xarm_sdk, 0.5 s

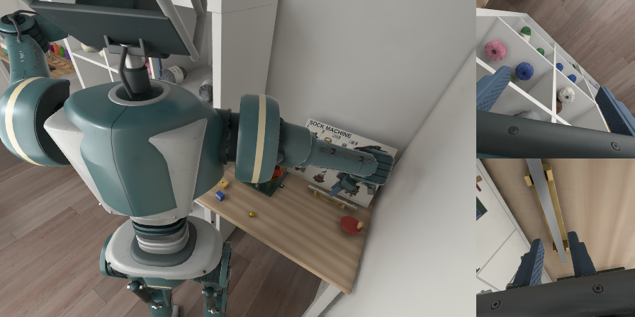R 351 -601 64, 17 31 -94, -86 50 1, 32. L 510 204 456, 0 0 -100, 0 100 0, 110. Base. Camera -343 -182 801, 76 0 -65, 6 -100 6
right.set_servo_cartesian([351.0, -600.6, 64.2, 179.6, 20.6, -120.4])
right.set_gripper_position(244)
left.set_servo_cartesian([509.8, 203.9, 455.9, -180.0, 0.0, -180.0])
left.set_gripper_position(850)
base.move(0.0, 0.0, 0.0)

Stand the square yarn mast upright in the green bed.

right.set_servo_cartesian([354.7, -594.6, 42.3, 179.7, 20.4, -120.4])
left.set_servo_cartesian([509.9, 203.8, 455.8, -180.0, 0.0, -180.0])
